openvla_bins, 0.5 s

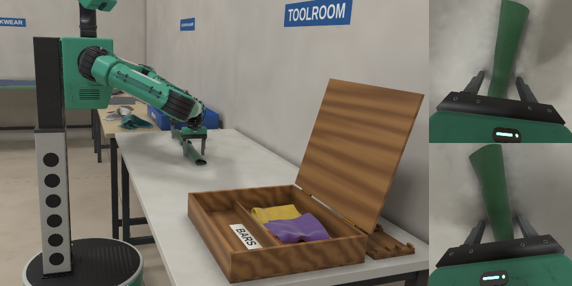R -95 46 1897, -3 97 25, -96 4 -27, 74. L -184 -39 2224, -3 97 24, 96 -4 29, 73. Base. Camera 1378, 4 -97 -24

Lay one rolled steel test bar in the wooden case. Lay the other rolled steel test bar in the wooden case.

129 129 129 128 128 128 164 128 129 128 128 127 128 165 128 128 128
